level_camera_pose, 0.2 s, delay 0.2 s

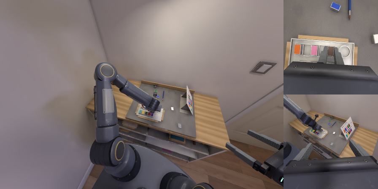R 363 367 102, -32 50 80, 93 0 37, 110. L 100 667 433, 15 88 45, 95 0 -30, 18. Base. Camera 714, 0 75 66, 100 0 0
R591592276468550580593500537110 L525667358515588545595500470018 B500500500

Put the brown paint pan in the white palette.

R591592275 L525667358515588545595500470033
